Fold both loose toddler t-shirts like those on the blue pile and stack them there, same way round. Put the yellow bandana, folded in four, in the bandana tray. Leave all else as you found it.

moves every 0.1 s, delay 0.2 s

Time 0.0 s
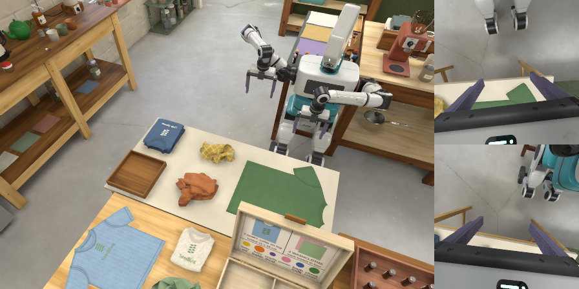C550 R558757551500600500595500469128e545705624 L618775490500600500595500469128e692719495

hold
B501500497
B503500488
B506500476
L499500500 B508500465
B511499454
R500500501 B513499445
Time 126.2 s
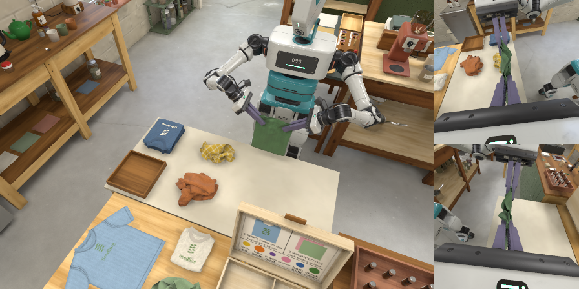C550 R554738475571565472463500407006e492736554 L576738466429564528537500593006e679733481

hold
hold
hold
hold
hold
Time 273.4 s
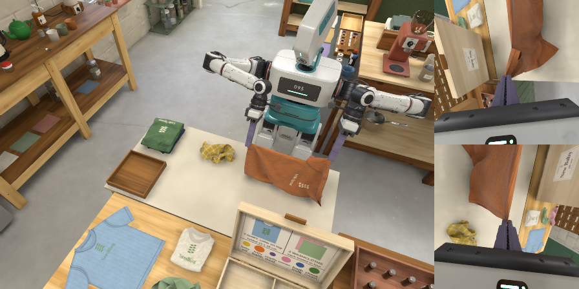C550 R533745442482587454468450419002e493690528 L612728410473586458533550580003e700692454

R492525480 L492525480e494508494
R491525480 L492525480
R491525480 L491525480
R492526480 L491525480
R492526480 L492526480
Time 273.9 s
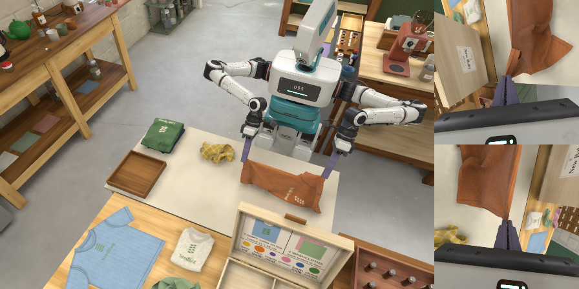C550 R529757432482587454468450419002e494698522 L608741400473587458533550581003e697697451

R491525479 L492526479
R491525479e506511488 L492525479
R492525479 L491525480
R492525479 L492525479
R492525480 L492525479
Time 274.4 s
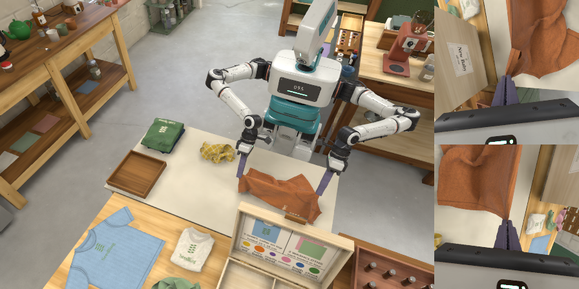C550 R524773420482587454468450419002e496705515 L603756388473586458532550581003e691703446

R492524480 L492524480
R493519484 L493519484
R495514488 L495514488
R498507494 L497507494
hold
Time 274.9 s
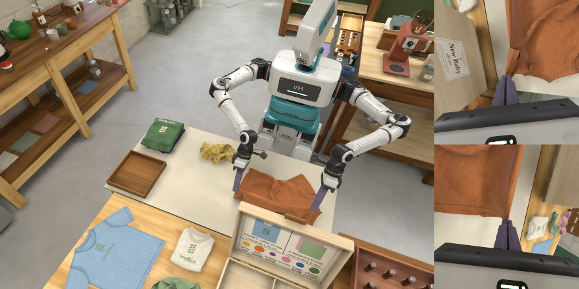C550 R520785410482587454468450419002e501713508 L600768378473586458532550581003e684708442

hold
hold
R499500500
hold
hold
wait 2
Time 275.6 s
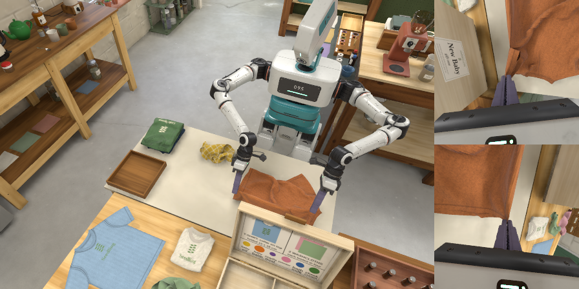C550 R519787409481587454468450419002e502714507 L599770377473586457532550580003e683709442

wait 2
R500501498 L498501498499500500500
R500502494499500500500 L496502496
R499503490497500501500 L493504493498500501500
R498504488497500502500 L491504491497500501500
R498504488497500501500 L491504491497500501500
R497503488497500501500 L491503490497500501500
R497503487497500501500 L491503489497500501500e492500499
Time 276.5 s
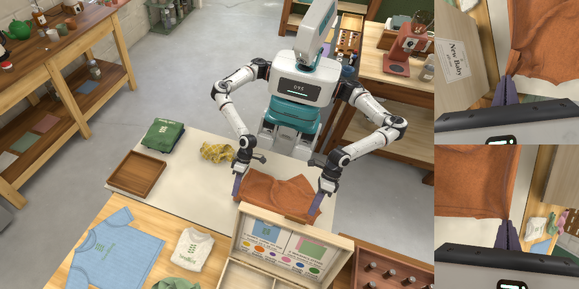C550 R519788405480585451469447421002e503716506 L596771374472585455532553579003e680710441

R497504488497500501500 L492504490497500501500
R497503490 L494503492
R497501493 L496502494499500501500
R499500496 L498500496
hold
